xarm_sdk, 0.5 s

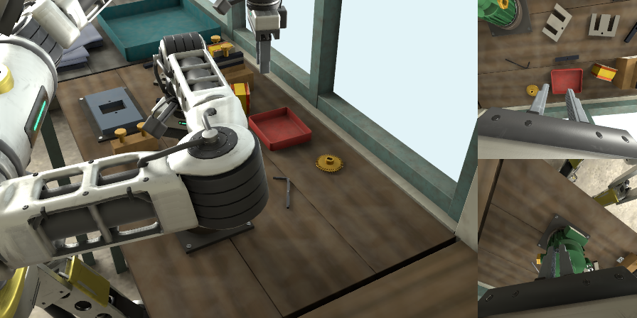R 316 62 159, 0 0 -100, -91 42 0, 9. L 474 321 216, 0 0 -100, 0 100 0, 34. Base. Camera 326 -605 679, 8 79 -60, 99 -12 -3
right.set_servo_cartesian([316.3, 61.9, 159.2, -180.0, 0.1, -114.6])
right.set_gripper_position(67)
left.set_servo_cartesian([473.7, 321.5, 216.0, -179.8, -0.1, -179.8])
left.set_gripper_position(260)
base.move(0.0, 0.0, 0.0)

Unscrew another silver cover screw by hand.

right.set_servo_cartesian([317.2, 61.2, 159.3, -180.2, 0.1, -96.5])
right.set_gripper_position(3)
left.set_servo_cartesian([473.7, 321.3, 215.9, -179.9, -0.1, -179.8])
